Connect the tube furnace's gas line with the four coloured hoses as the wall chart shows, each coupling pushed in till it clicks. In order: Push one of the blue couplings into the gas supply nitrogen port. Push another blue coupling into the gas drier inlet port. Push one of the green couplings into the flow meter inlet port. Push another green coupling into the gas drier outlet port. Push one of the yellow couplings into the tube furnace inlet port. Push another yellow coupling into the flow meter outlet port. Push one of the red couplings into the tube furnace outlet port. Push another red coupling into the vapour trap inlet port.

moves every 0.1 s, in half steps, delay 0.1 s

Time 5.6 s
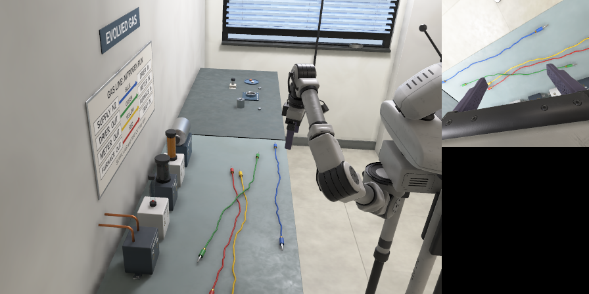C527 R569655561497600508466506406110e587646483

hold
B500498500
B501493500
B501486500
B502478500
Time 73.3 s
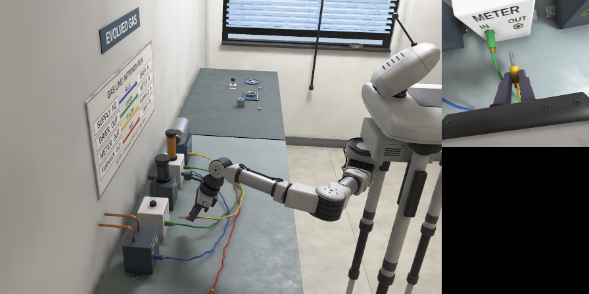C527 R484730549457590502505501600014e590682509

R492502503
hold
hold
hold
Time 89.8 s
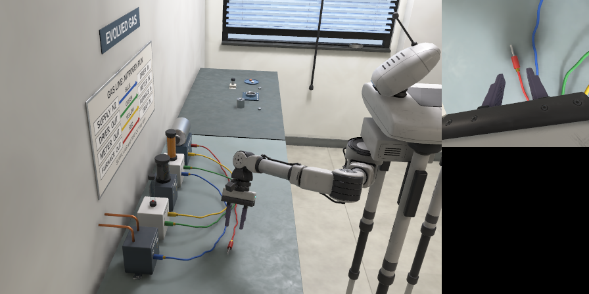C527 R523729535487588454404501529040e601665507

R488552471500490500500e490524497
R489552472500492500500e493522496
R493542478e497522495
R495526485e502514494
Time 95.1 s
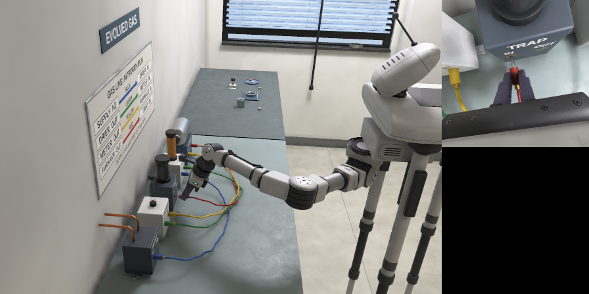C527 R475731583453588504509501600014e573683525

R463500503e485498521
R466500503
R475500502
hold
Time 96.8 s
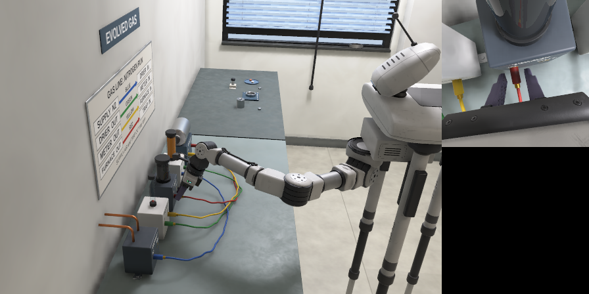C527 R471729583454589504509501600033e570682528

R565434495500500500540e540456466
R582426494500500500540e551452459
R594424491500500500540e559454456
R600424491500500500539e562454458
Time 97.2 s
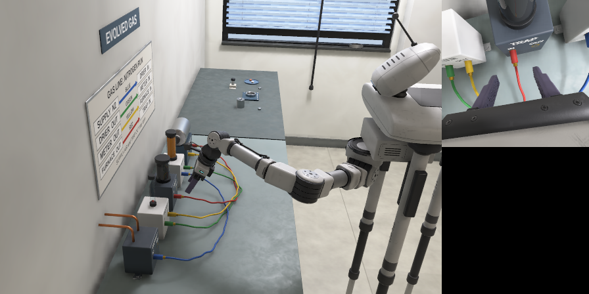C527 R483717582454589503509501600071e578674521

R594430491
R583440492
R558458494
R535474496
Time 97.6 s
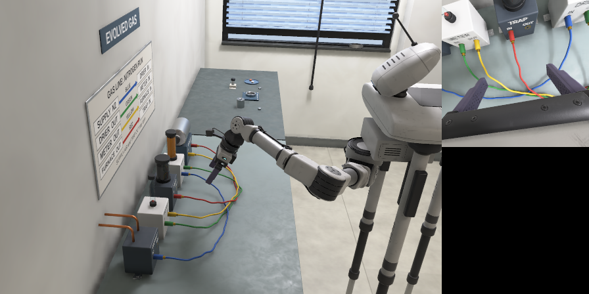C527 R502702580453588503509501600110e590666513

R517490499
hold
R499500502
hold
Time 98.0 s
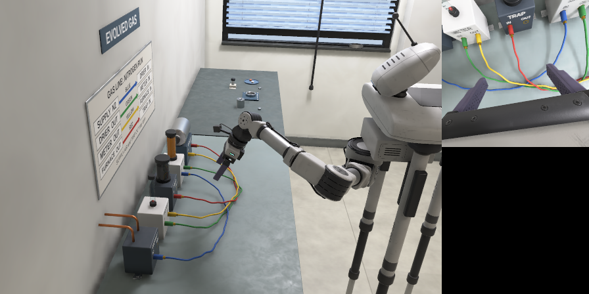C527 R507699580454589503509501600110e593665512

hold
hold
hold
hold
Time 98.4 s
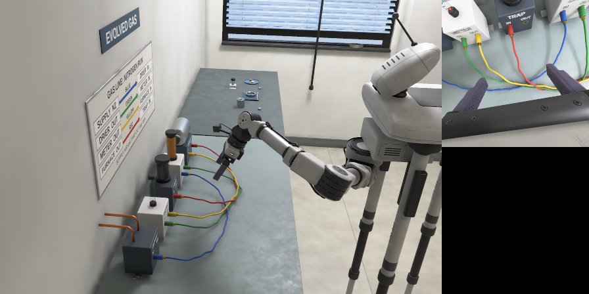C527 R507699580454589504509501600110e593665512

hold
hold
hold
hold
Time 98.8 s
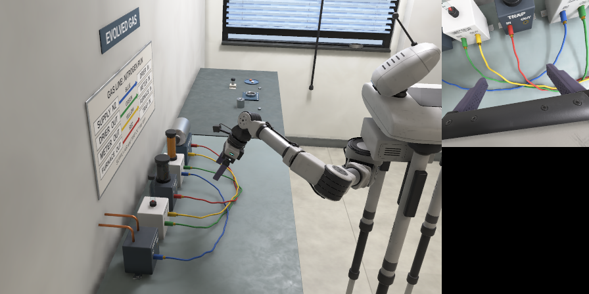C527 R507699580454589504509501600110e593665512

done
